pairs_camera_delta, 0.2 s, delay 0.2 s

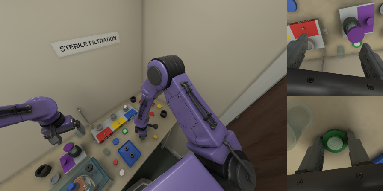R -11 286 690, -1 73 69, 15 68 -72, 44. L -349 197 465, 0 73 69, -90 30 -32, 94. Base. Camera 696, 0 -73 -69

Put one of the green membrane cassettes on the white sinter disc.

R: position x=-12 y=-42 z=-15 rotation rx=+0.0 ry=+2.2 rz=+2.1 grip=-4 | base forward=+0 left=+0 turn_left=+0.0
